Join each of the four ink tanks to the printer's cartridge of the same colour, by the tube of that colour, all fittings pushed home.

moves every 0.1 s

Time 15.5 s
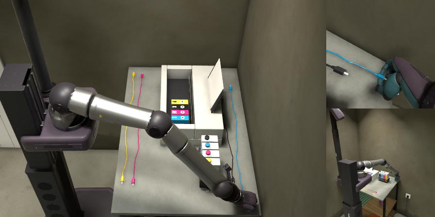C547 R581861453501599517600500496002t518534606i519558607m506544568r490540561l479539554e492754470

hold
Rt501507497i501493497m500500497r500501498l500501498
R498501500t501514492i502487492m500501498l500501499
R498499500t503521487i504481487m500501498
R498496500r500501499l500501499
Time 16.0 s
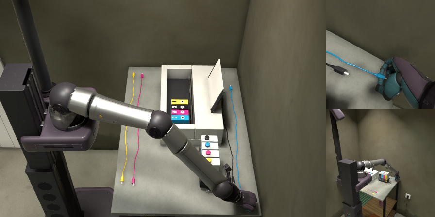C547 R581862453501599517600500496001t517535605i521557606m506545564r490541558l479540552e492754470

R498490500t503521488i502481488m500500499
R497481501t503518491i503485492m500500498r500501498l500501499
R497472501t502513493i502488495m500501497r499501498l500501498
R496461501499500499500t502510495i501492497m500501498e502461505
R494452500498499498500r499501499l500501499
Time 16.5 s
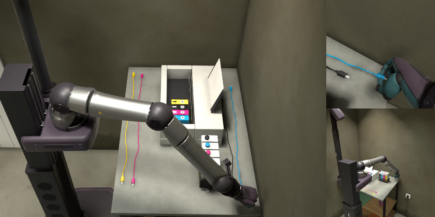C547 R580851453502599516600499496002t517534606i518557607m506546561r490542556l478542550e492743471

R493442500497499497500m500500501r500501499
R492437500497499496500t502513493i502489494r500501500l500500501
R493432501496499495500t503515491i503487492
R493430501495499495500t503517489i503485491e483441506
R493429501494498493500t503519488i503484490e479443507
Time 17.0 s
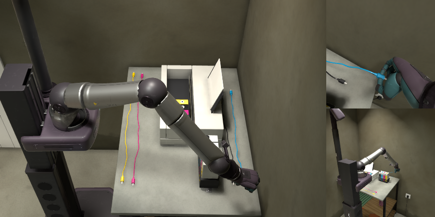C547 R578821453509599510600491498001t517535606i519556607m506546562r490543556l478542551e487716471

R493429500493497492500t503521487i504482489
R494430499492496490500i503483489
R495430497490496488500i503482489
R496431497489495486500i504483489e466459489
R497432496488495485500t503516491i502487493m500500499r500501499l500500499e467463494
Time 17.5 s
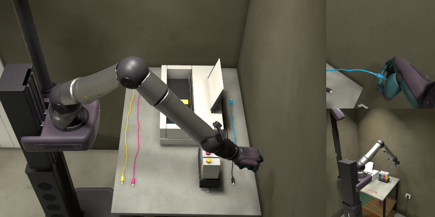C547 R577793452525597498597475505001t517535606i519556607m506546562r490543556l478542551e473692469

R498433496487494484500t503512494i502491496e471467505
R498433495486494483500t502510494i501492496
R498433495486494483500l501500500
R498432495486494483500m500500501
R498433494487494484500t502511494i502490495l501500501
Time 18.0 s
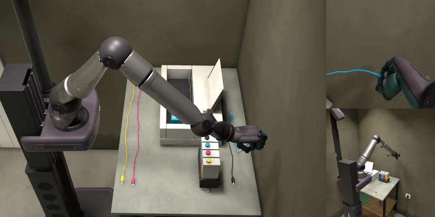C547 R577759449552583481585453523002t517535606i518557607m506546562r490544555l478542550e461679475

R498435492488494485500t502510495i502491496
R498439490489494486500r500499500
R497442488490494488500e482488499
R496445485491494490500e483490496
R496446483492495491500e484492495
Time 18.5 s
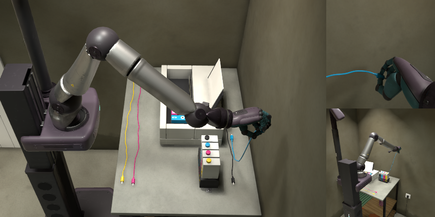C547 R577731443568568474572443539002t517535606i519557608m506546562r490543555l478542551e452672477

R495448482493495492500
R495449482494495493500
R494451481494495493500
R492453481494495494500
R487459481495496494500
